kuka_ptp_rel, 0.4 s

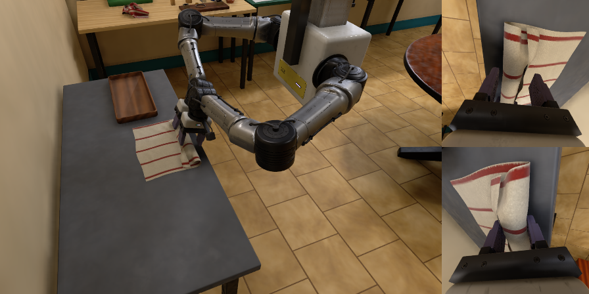R joints 97 20 -113 108 57 -69 9, 532 -31 29, 50 1 -87, -87 -1 -50, 41. L joints 88 33 -95 110 69 -81 -10, 524 101 61, 30 0 -95, 95 1 30, 58. Torso joints 264. Camera 671 868 738, -24 -70 -68, -95 32 1

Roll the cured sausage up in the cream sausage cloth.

R: PTP_REL {A1 -1.05, A2 -0.72, A3 3.88, A4 -10.53, A5 23.90, A6 -0.33, A7 -17.97}
R: GRIP(31.3)
L: PTP_REL {A1 -1.07, A2 0.76, A3 -2.90, A4 4.46, A5 -12.72, A6 1.60, A7 6.45}
SET_torso({t1 1.5})
